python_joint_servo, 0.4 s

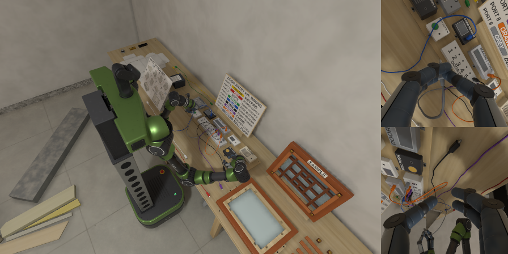R joints 44 18 109 71 -108 164, 463 -368 151, -2 64 -76, -93 -30 -23, 22, tips 0 -20 145, 12 19 147, -12 19 147. L joints -31 10 145 -11 -98 160, 468 68 225, 40 16 -90, 77 -60 23, 0, tips 0 5 143, 12 2 144, -12 -16 147. Torso joints 558. Base. Camera -102 -810 1360, 33 52 -79, 85 -53 0
right.servo_j([0.770, 0.306, 1.901, 1.231, -1.890, 2.870])
right.gripper.move(0.022)
right.move_thumb(0.000, -0.020, 0.145)
right.move_index(0.012, 0.019, 0.147)
right.move_middle(-0.012, 0.019, 0.147)
left.servo_j([-0.539, 0.177, 2.525, -0.189, -1.715, 2.790])
left.gripper.move(0.000)
left.move_thumb(0.000, 0.005, 0.143)
left.move_index(0.012, 0.002, 0.144)
left.move_middle(-0.012, -0.016, 0.147)
torso.move(0.558)
base.move(0.000, 0.000, 0.000)

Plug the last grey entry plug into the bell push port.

right.move_middle(-0.012, 0.020, 0.147)
left.servo_j([-0.601, 0.286, 2.415, 0.103, -1.641, 2.915])
left.move_thumb(0.000, -0.015, 0.132)
left.move_index(0.012, 0.015, 0.136)
left.move_middle(-0.012, 0.010, 0.135)
